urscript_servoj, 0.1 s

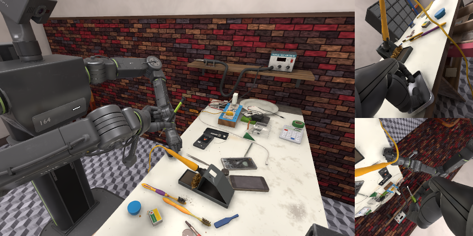R joints 81 33 -76 95 127 -40 -140, 545 63 301, 62 75 -23, -78 57 -25, 0, tips 15 32 89, 15 52 91, 6 38 53, -8 35 48, -17 33 45. L joints 81 74 -121 114 37 -11 36, 441 252 4, 12 -10 -99, -75 64 -16, 5, tips 14 -27 91, 15 -52 92, 6 -37 62, -8 -34 55, -18 -33 50. Torso joints 660. Camera 762 -319 558, -40 78 -48, 89 46 0
servoj([1.4223, 0.5833, -1.3346, 1.6575, 2.2197, -0.7038, -2.4478]) # right
rq_move(255) # right
set_thumb([0.015, 0.032, 0.089]) # right
set_index([0.015, 0.052, 0.091]) # right
set_middle([0.006, 0.038, 0.053]) # right
set_ring([-0.008, 0.035, 0.048]) # right
set_little([-0.017, 0.033, 0.045]) # right
servoj([1.4115, 1.2861, -2.1148, 1.9957, 0.6496, -0.1925, 0.6230]) # left
rq_move(241) # left
set_thumb([0.014, -0.027, 0.091]) # left
set_index([0.015, -0.052, 0.092]) # left
set_middle([0.006, -0.037, 0.062]) # left
set_ring([-0.008, -0.034, 0.055]) # left
set_little([-0.018, -0.033, 0.050]) # left
set_torso([0.660])

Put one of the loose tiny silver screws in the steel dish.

servoj([1.4225, 0.5838, -1.3346, 1.6585, 2.2195, -0.7034, -2.4474]) # right
rq_move(254) # right
set_thumb([0.015, 0.036, 0.088]) # right
set_index([0.016, 0.048, 0.089]) # right
set_ring([-0.008, 0.036, 0.048]) # right
servoj([1.5215, 1.3065, -2.1873, 2.0357, 0.7409, -0.2123, 0.5566]) # left
rq_move(239) # left
set_thumb([0.014, -0.027, 0.090]) # left
